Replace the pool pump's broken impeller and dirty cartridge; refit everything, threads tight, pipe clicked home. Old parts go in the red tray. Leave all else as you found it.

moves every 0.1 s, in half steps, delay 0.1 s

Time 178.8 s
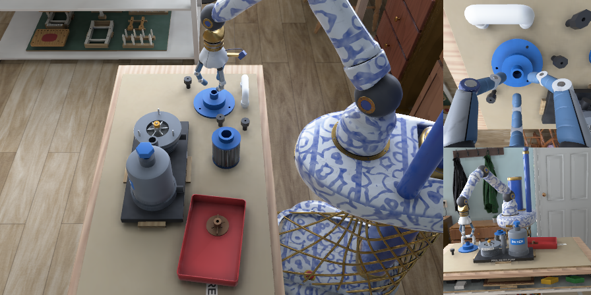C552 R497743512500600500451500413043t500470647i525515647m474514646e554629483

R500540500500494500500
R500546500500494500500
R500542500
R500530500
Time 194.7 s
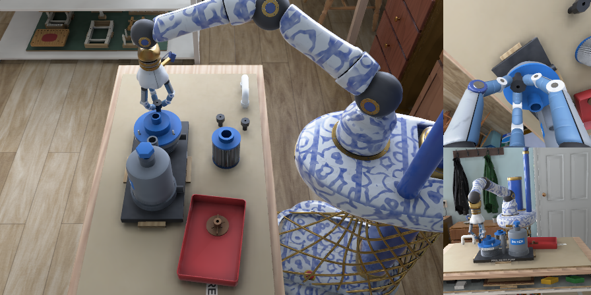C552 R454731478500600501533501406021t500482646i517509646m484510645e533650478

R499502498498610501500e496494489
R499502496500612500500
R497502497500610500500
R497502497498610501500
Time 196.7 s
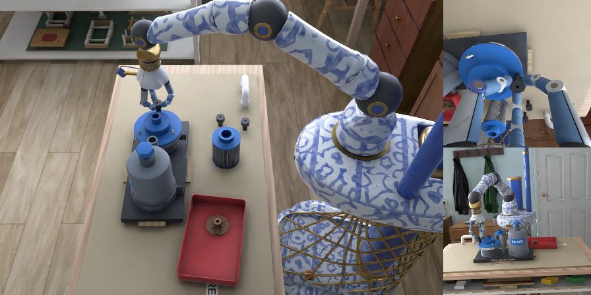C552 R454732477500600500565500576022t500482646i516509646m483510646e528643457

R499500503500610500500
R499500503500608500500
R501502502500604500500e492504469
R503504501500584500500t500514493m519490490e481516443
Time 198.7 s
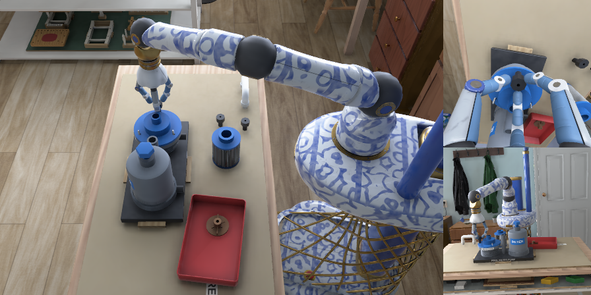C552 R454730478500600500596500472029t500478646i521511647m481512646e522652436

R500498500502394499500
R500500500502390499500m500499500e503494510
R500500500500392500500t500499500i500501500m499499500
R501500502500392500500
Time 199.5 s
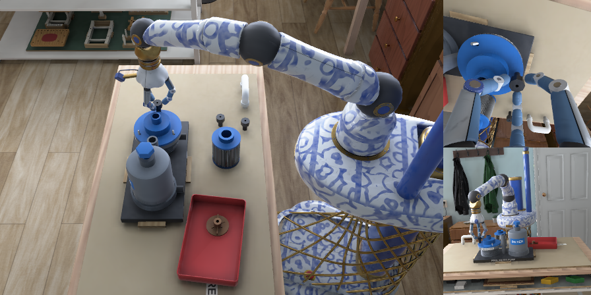C552 R454731477500600500521500598031t500477646i521512647m479512646e524647442

R501500497500390500500
R500500500502392499500t500499500i501500500m499500500e502496512
R500500500502390499500
R500500500500390500500
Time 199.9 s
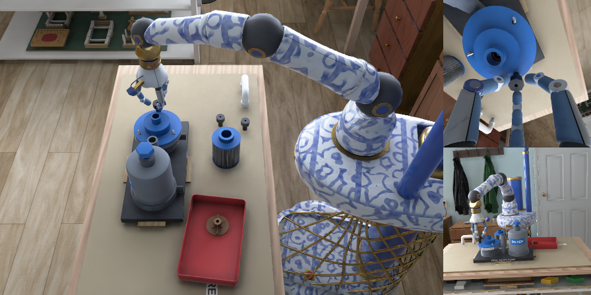C552 R454730477500600500443499582031t500477646i521512647m480512646e526645445

R501500502500392500500t500499501
R501498502500390500500
R499498498502390499500
R500500500502392499500
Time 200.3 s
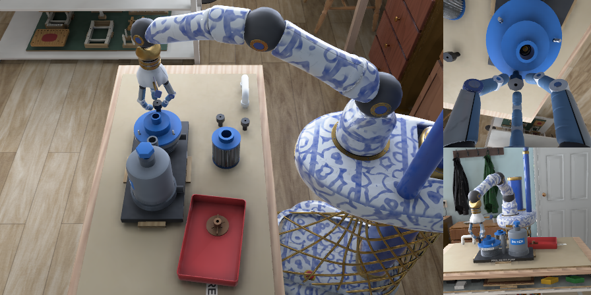C552 R454730477500600500400500501033t500475647i522512647m479512646e527643450

R500500500500392500500
R500500500500390500500
R502500499502392499500
R502500499502392499500e504498513
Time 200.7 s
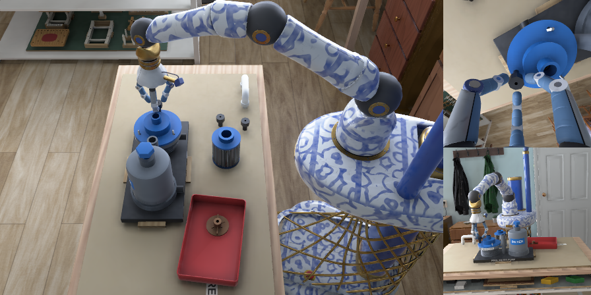C552 R453731477500600500432500427033t500475647i522512647m479512646e528643455

R500498500500392500500
R500498500500390500500
R500500500500392500500
R500500500500392500500
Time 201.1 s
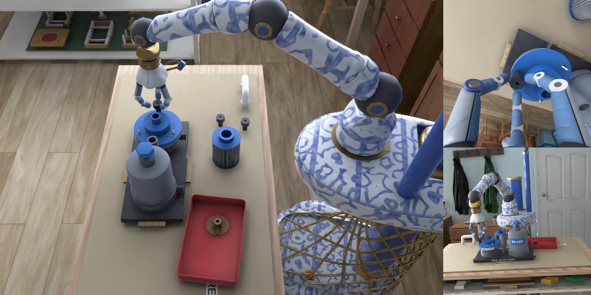C552 R454730477500600500498500400033t500475647i522512647m479512646e529643458

R501500502502390499500
R500500500502390499500
R499500498500390500500
R500500500500398500500
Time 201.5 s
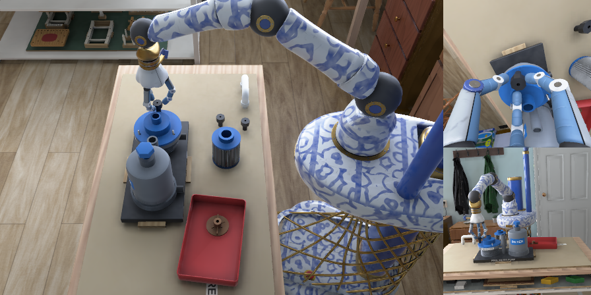C552 R453730477500600500573500432033t500475647i522512647m479512646e530643462

R502502499500420500500e510512543
R504504499500442500500e514530575
R503500501500456500500e517552589
R499496503500472500500e513548565
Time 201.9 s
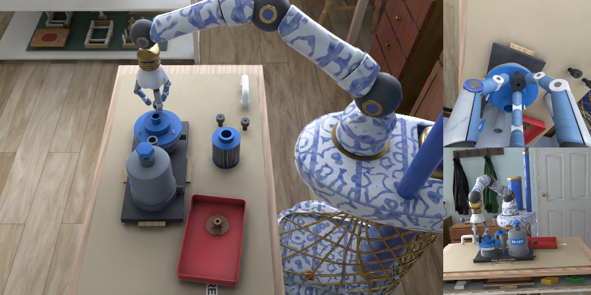C552 R454731477501600500599499488033t500475647i522512647m479512646e532647472

R497494503501490502500
hold
R499500498
Rt500502500i499500500
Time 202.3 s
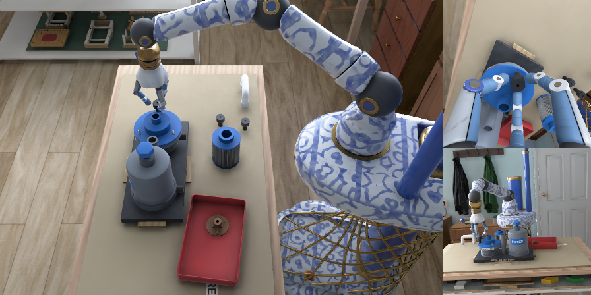C552 R454730477500600501600500501033t500475647i522512647m479512646e534653481

R499502498t500506500i495498500m503498501
R502502499500502500500
R502502499t500506500i495498500m504498501
R500500500498502501500t500506500i500500499m505497500
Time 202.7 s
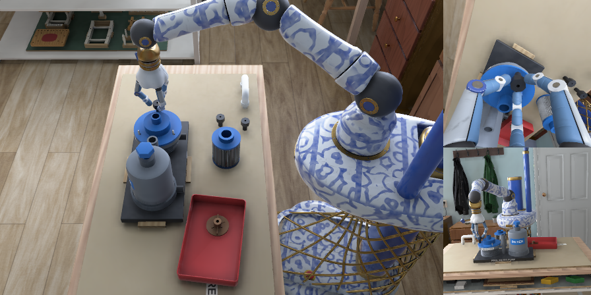C552 R454731477500600501600500500026t500480647i519511647m481511647e534653481

R500500500498522501500t500504498i495497498m505497498
R500500500500550500500t500508495i488493494m511493494
R500500500500576500500t500511494i483491492m515491491
R500498500500596500500t500513494i482491491m516490491
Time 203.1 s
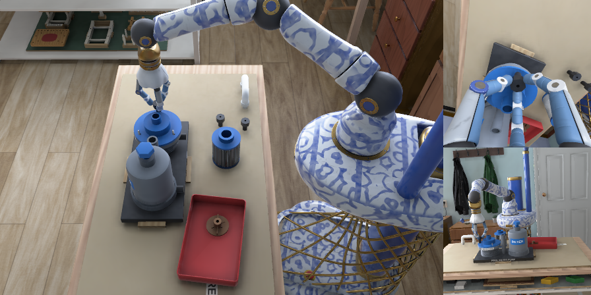C552 R454731477500600500598500481023t500482647i518510646m482511647e534652480

R499498498500606500500t500514494i481491490m517489490
R499498498500608500500t500515492i479490488m519488488e501492489
R499498498500610500500
R499498498500610500500
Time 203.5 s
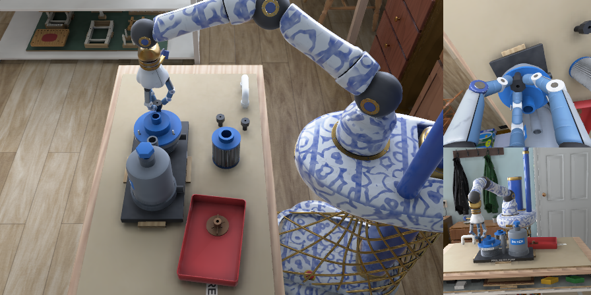C552 R454731477500600500557500418022t500483646i518509646m483510646e533650478

R499498498501610502500
R497498499499608503500
R497498499498610501500
R497498499500610500500i478492489
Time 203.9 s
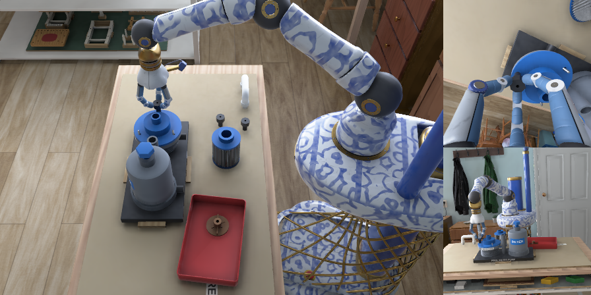C552 R454731477500600500477500403022t500483646i518508646m483510646e533647474

R497498499500608500500
R496498499501608502500
R496498499501608502500e498494486
R496498501498610501500
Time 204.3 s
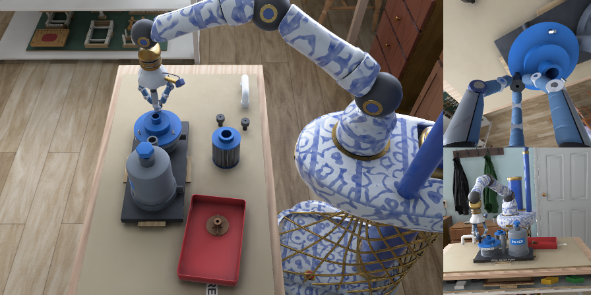C552 R454731477500600501408501461022t500482646i517508646m483509646e532645469

R496498501498610501500
R496498501501610502500
R496498501501610502500
R499498503500608500500
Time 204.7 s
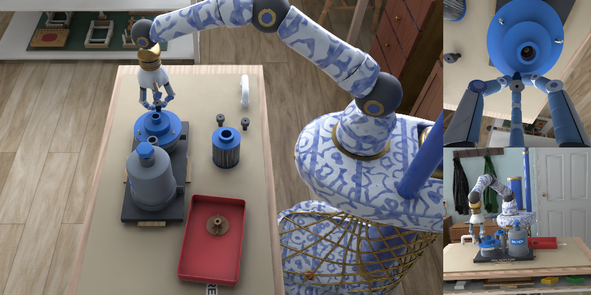C552 R454731477500600500406500533021t500482646i517508646m482508646e531644466

R499498503500610500500i480493490
R499498503500610500500
R499498503500608500500
R499498503500610500500
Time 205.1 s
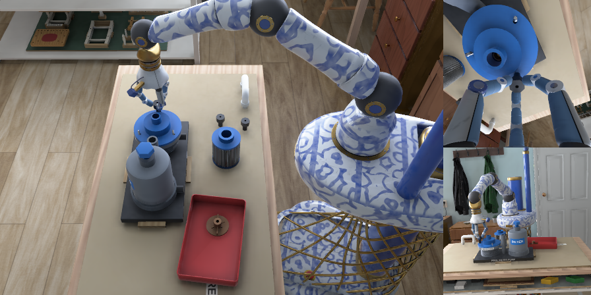C552 R454731477500600500460500592022t500482646i516509646m482508646e530643461

R501498502501610502500
R501498502500610500500t500516492i482491490m522491488
R501498502500608500500e496500487
R501498502500610500500
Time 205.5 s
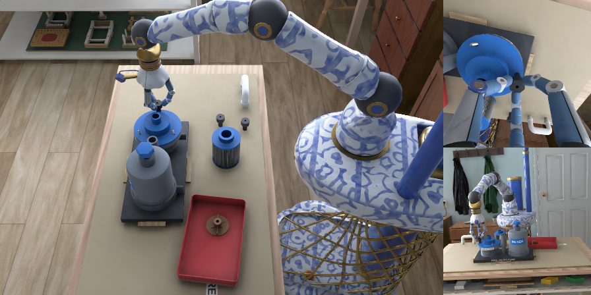C552 R454731477500600500551500586021t500482646i516510646m481509646e528643456

R501498502500610500500
R500498500500610500500
R500498500500608500500
R502498499500608500500
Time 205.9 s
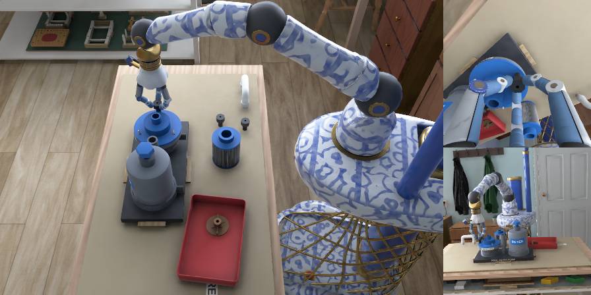C552 R454731478500600500595500530021t500483646i516510646m482509646e528643453

R502500499499588498500e488512464
R502502499499562498500e477530436
R502502499500548500500e470550415
R499498498501534502500e474552426
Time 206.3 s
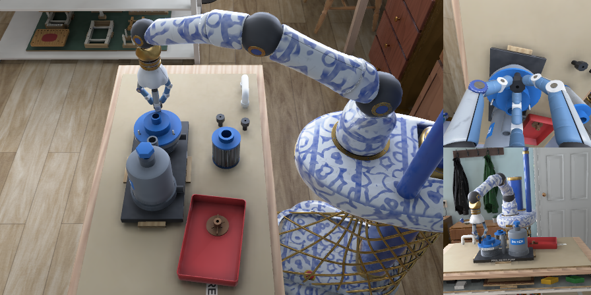C552 R454732478501600500593499464021t500483646i516509646m482510646e525646444

hold
R499498498500502500500
Rt500514493i480490489
hold
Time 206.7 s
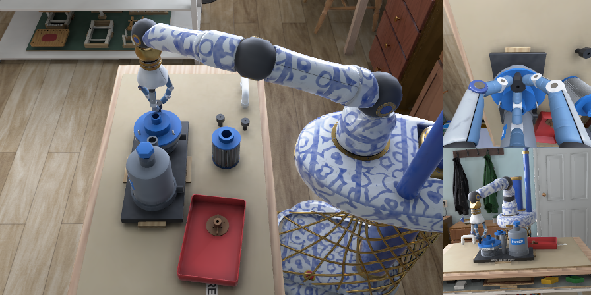C552 R454731478500600500586500450021t500483646i517509646m483510646e522653435

R499498498500498500500t500507497i489495495m511494495
R501500497500496500500t500501500i499500500m501500500
Rt500499500i501500500m499500500
Rt500499500i501501500m499501500
R502498499t500498499i501501499m498501499
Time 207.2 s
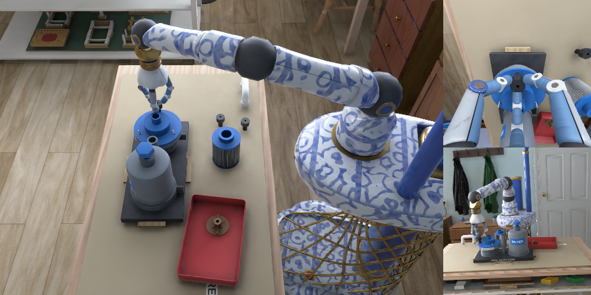C552 R454731478500600501587500451025t500481647i519510647m481511647e522653435

R502494499t500498499i501502499m498502499
R500494500500484500500t500497499i502502500m497502500
R500496500500456500500m499501500
R500498500500428500500t500498500
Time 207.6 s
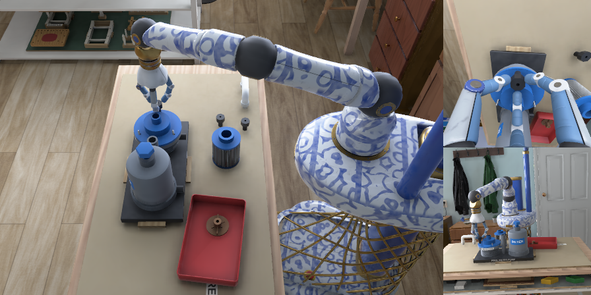C552 R454730478500600500594500465031t500478646i521512646m479513646e522652435

R500498500500406500500t500498500e502492508
R501498502500396500500t500498501
R501500502501392502500m499500500
R500500500501390502500
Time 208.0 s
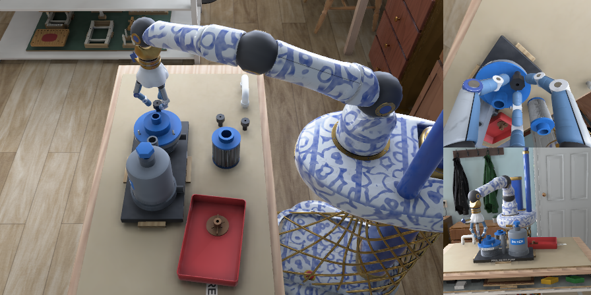C552 R454730478500600500595500530033t500476646i521512646m479513646e523650437

R502498499502392499500
R500498500502392499500
R500500500500390500500
R500500500500390500500
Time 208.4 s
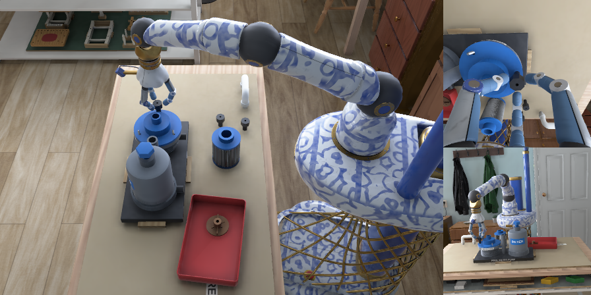C552 R454730478500600501541499591034t500475646i521512646m478513646e524647440

R500500500500392500500e506494511
R500498500500392500500
R500498500500394500500
R500498500500392500500
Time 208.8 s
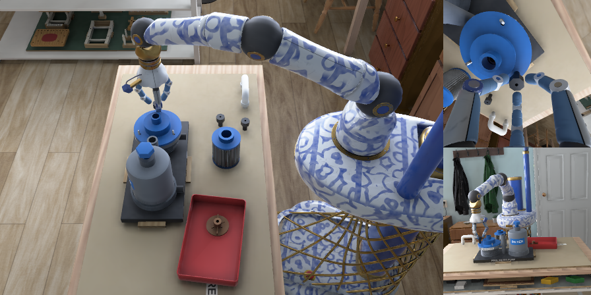C552 R454730477500600500461500592034t500475646i521512646m478513646e525646443

R500500500500390500500
R502500499500390500500
R502498499500390500500
R500498500502390499500
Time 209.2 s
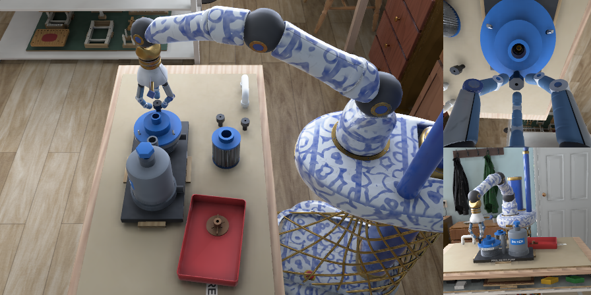C552 R454730477500600500405500532034t500475646i521512646m478513646e526644448

R498500501502392499500
R500500500500390500500
R500500500500392500500
R500498500500392500500
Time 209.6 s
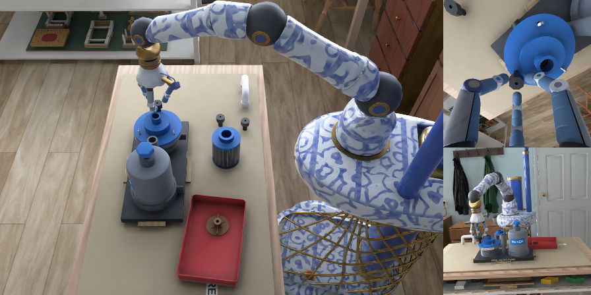C552 R454730477500600500413500451034t500475646i521512646m478513646e528643452

R500498500500392500500
R502500499500390500500e504498513
R502500499500392500500
R500498500500392500500
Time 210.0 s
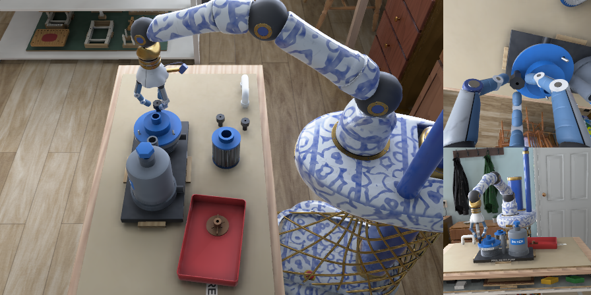C552 R454730477500600500477500403034t500475646i521512646m478513646e529642456

R501498502500390500500
R500500500500392500500
R499500498501390502500
R500500500503390501500
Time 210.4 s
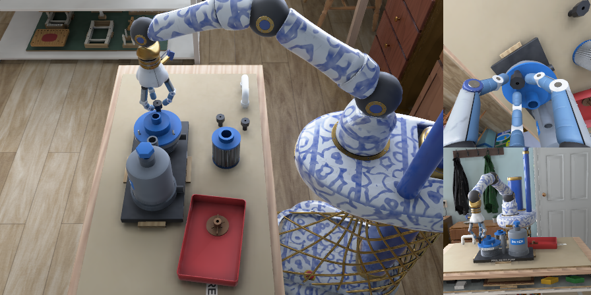C552 R454730477500600500557500418034t500475646i521512646m478513646e530643461

R500500500502392499500
R502502499499406498500e506512532
R502504499499432498500e515524560
R502502499500450500500e517544585
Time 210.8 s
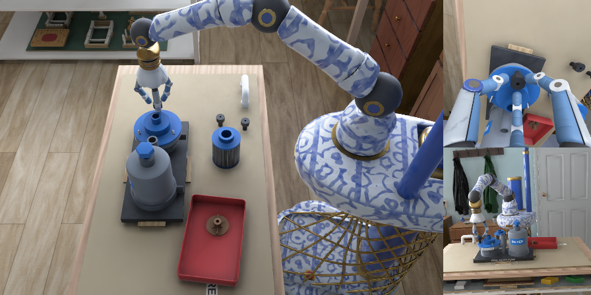C552 R454730477501600500598499479034t500475646i521512646m478513646e531644466

R499496503501464502500e518552580
R497494503499482503500
hold
R501500497500500500500
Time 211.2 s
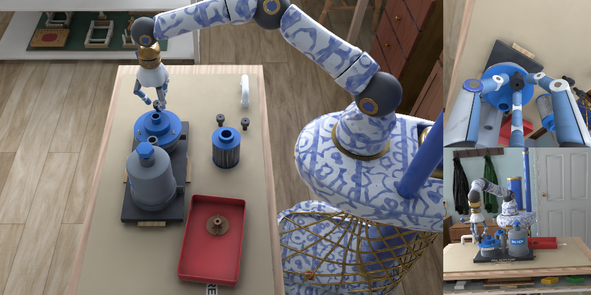C552 R454730477500600500600500501034t500475646i521512646m478513646e534652481

hold
hold
R499506498t500504500i497498500m503498500
R499510498500502500500t500505500i496498500
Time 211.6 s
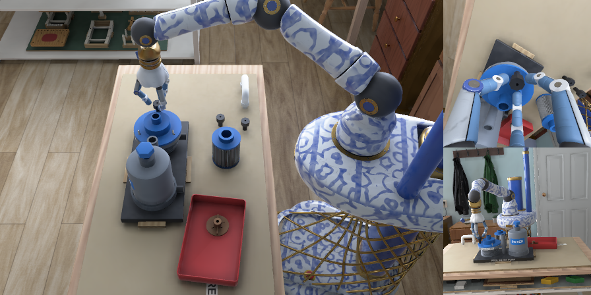C552 R454730477500600500600500500033t500475646i521512646m478513646e534652481

R502506499t500505500i496498500m503498500
R502500499500506500500t500505500i496498500m504498500
R500498500500530500500t500501500i501500500
R500498500500558500500t500500499i501500500m504498501
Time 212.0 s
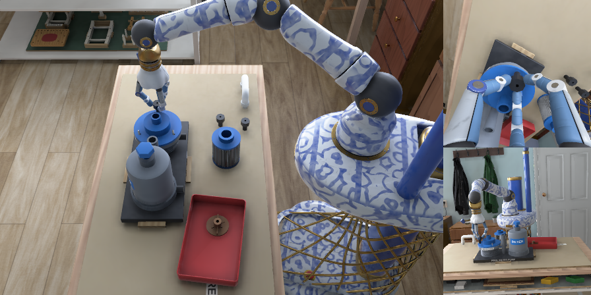C552 R454731477500600500599500490025t500480647i518510647m482511647e534652480

R500500500500582500500t500508496i490495495m508495496e501494496
R501500502500602500500t500521489i474486484m523486485
R501500502500610500500t500532481i463479471m534479471
R501498502500610500500t500533478i462478467m536478467
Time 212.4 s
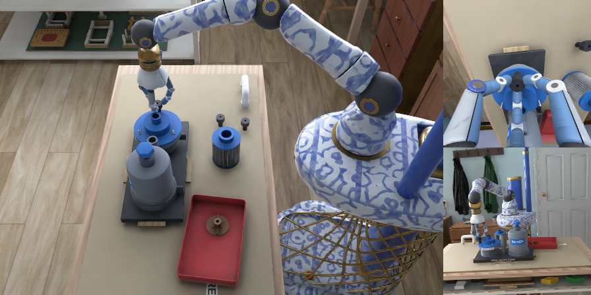C552 R454732477500600500575500434021t500482646i516510646m484509646e533651479

R502496499500610500500t500532479m536479468
R502496499500610500500i464477468
R502496499500610500500
R502496499501610502500i464476468
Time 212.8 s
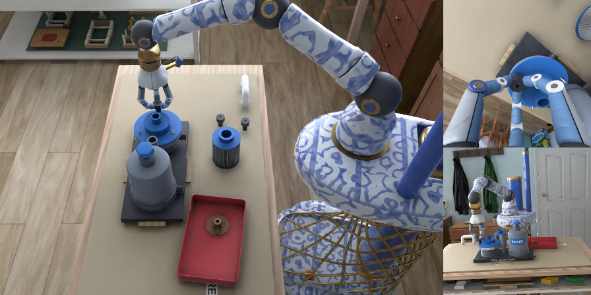C552 R454732477500600500491500400020t500482645i515510645m484508645e532647474

R502496499501612502500
R500496500498610501500e498494488
R500496500498608501500
R500496500500610500500
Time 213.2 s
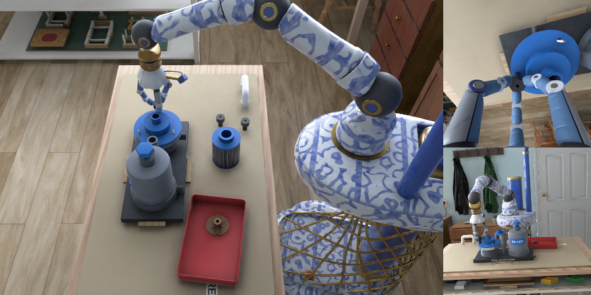C552 R454732477500600500419500441020t500482645i516510645m484509645e532645471

R500496500500612500500
R500496500500610500500
R500496500501608502500
R500496500501610502500
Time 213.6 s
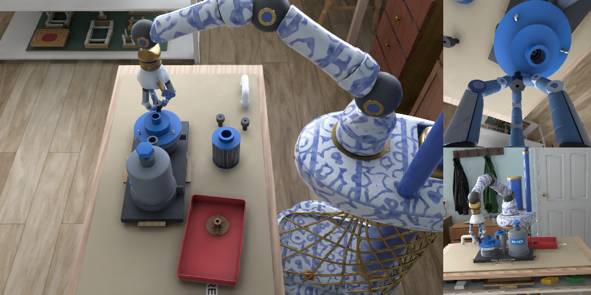C552 R454732477501600500401501511020t500482646i516510645m484508645e531644467

R500496500500610500500
R500496500500610500500
R500496500501608502500e498496486
R498496501501610502500i464476468m536481468
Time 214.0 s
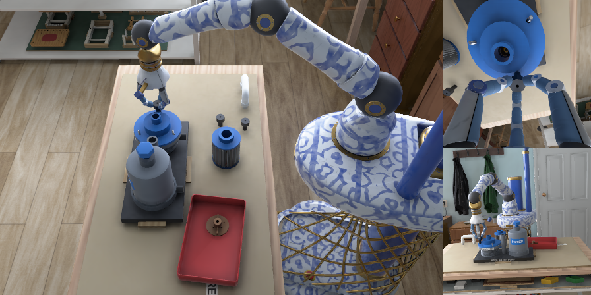C552 R454732477500600500442500581020t500482646i516510645m484508645e530643462

R498496501500612500500
R498496501500610500500
R499496503501608502500
R499496503501606502500
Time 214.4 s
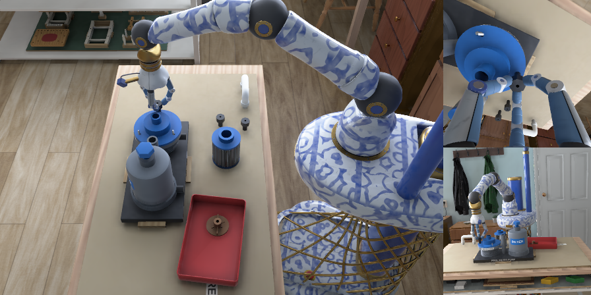C552 R454732477500600500523500597020t500482646i516510645m484509645e529643459

R499496503500596500500
R499496503500582500500
R499496503500568500500
R501496502500558500500t500531480i465475468
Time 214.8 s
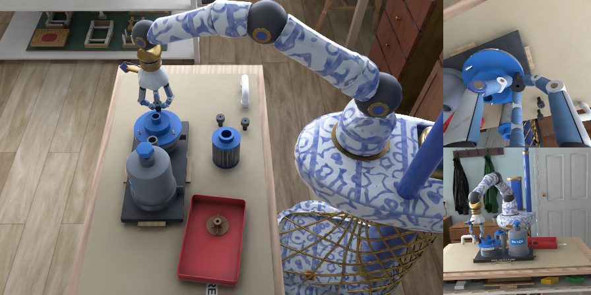C552 R454732477500600500579500561020t500482645i516510646m484509645e528643454

R501496504500554500500
R501496504500554500500
R501496502500554500500
R501496504500556500500
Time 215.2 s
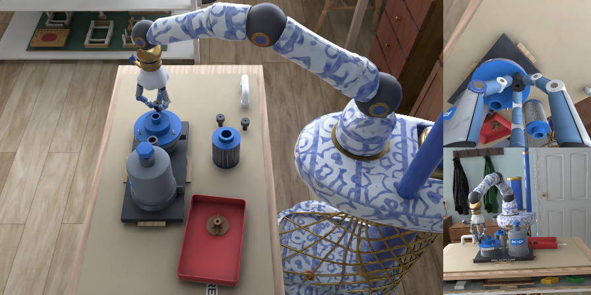C552 R454732477500600500597500523020t500482646i517509646m485509645e528643452

R501496504500554500500
R501496504500554500500
R501496504500554500500
R503500503499552498500e483520453
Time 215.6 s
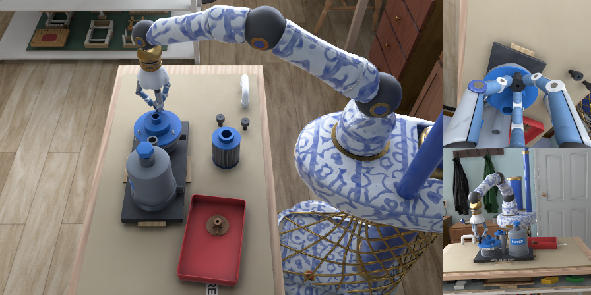C552 R454732477500600500598500481020t500482646i517509646m485509645e527643450

R503500503499546498500e471540423
R503498503500538500500e470554421
R501496504500520500500i463476468m534479469
R501496502e493518485
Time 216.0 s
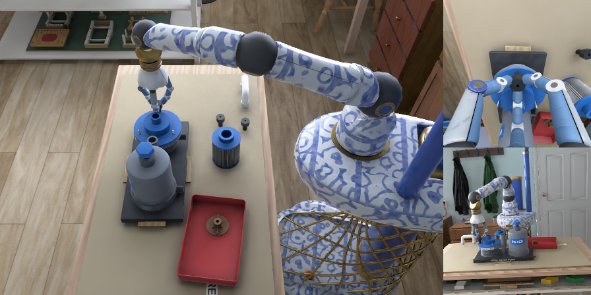C552 R454732477500600500587500451020t500482646i517508646m486510645e522651436

Re498506494
R503496503500500500500
hold
Rt500526485i468480476m529481477
Rt500510495i486491493m512492493
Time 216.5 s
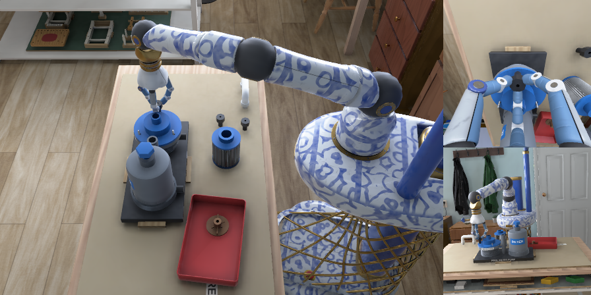C552 R454732477500600500587500450020t500482646i518508646m486510645e522653434

R503496501500498500500t500499500i500500501m500501500
Rt500499500i501500500m499501500
Rt500499500i501501500m499501500
R501496502t500499499i501501499m499501499
R501492502500496500500t500498499i502501499m499501499
